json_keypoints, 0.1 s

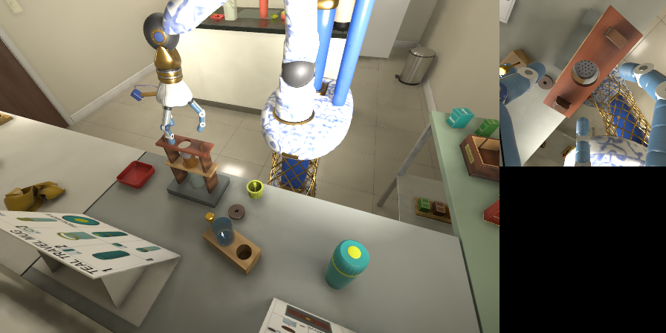R 391 -261 279, 11 -6 -99, -99 -12 -10, 91, tips 0 -54 147, 46 27 146, -46 27 146. Base. Camera 799 148 679, -62 -29 -73, -37 93 -5
{"arm": {"points": [378.2, -254.0, 398.0, 446.0, -254.5, 284.4, 335.9, -267.8, 273.4], "thumb": [0.0, -54.4, 146.9], "index": [46.2, 26.8, 146.3], "middle": [-46.1, 26.8, 146.3]}, "base": [0.0, 0.0, 0.000]}

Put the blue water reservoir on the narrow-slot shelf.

{"arm": {"points": [386.9, -226.7, 414.0, 464.0, -226.4, 306.4, 357.0, -253.2, 287.8], "thumb": [0.0, -54.7, 146.9], "index": [46.5, 27.6, 146.3], "middle": [-46.0, 27.6, 146.3]}, "base": [0.2, 0.0, 0.000]}
